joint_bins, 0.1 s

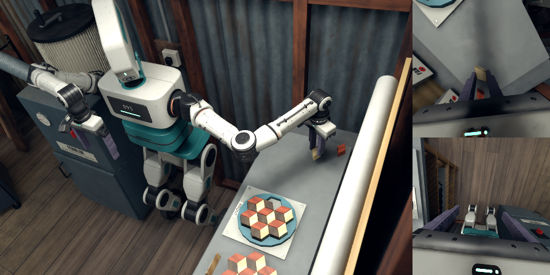R joints 134 3 -95 76 -47 98 -106, 370 42 1174, 0 0 -100, 0 -100 0, 128. L joints 94 63 77 85 -91 -99 2, -68 701 965, -1 1 -100, -50 -86 0, 30. Torso joints 338. Base. Camera 877 923 2073, -55 -43 -71, -47 87 -16

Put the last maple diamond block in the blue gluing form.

128 128 128 128 128 128 128 255 126 115 129 137 127 128 132 41 128 128 128 128
